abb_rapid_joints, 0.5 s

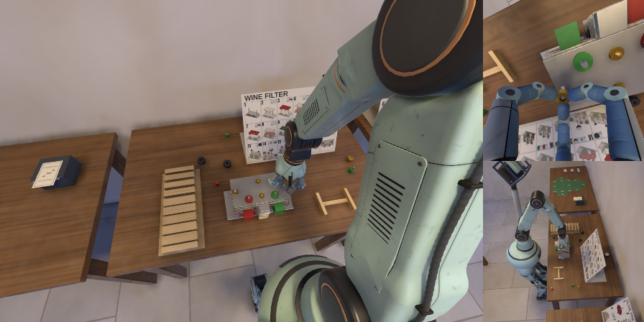R joints 1 19 135 0 21 -42, 338 -9 130, 1 0 -100, 76 65 0, 16, tips 0 -18 132, 14 8 132, -12 7 132. Torso joints 314. Base. Head -10 56. Camera 39 198 754, 55 -10 -83, -17 -98 0
MoveAbsJ [1.5,19.0,134.8,0.3,21.1,-42.1], vmax, fine, tool0;
g_MoveTo 15.7;
Set_thumb [0.0,-17.9,132.0];
Set_index [13.6,7.8,131.7];
Set_middle [-11.9,7.4,131.7];
Set_torso [313.6];
Set_base [0.0,0.0,0.0];
Set_head [-10.0,56.1];

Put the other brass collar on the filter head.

MoveAbsJ [1.4,22.0,134.9,0.3,18.0,-42.1], vmax, fine, tool0;
g_MoveTo 0.8;
Set_thumb [0.0,-15.9,130.9];
Set_index [11.5,6.9,130.7];
Set_middle [-10.1,5.1,130.8];
Set_base [0.0,-0.1,0.0];
